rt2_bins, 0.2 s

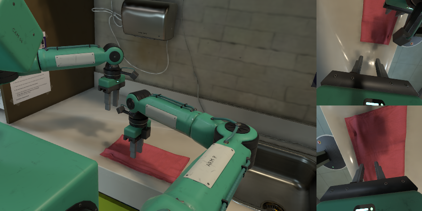R 613 35 45, -1 0 -100, 100 -5 -1, 32. L 687 200 165, -3 0 -100, -100 4 3, 38. Camera -79 -339 606, 83 36 -42, 43 -90 8

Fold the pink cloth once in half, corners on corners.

0 132 112 156 128 128 128 181 128 128 128 128 128 128 166
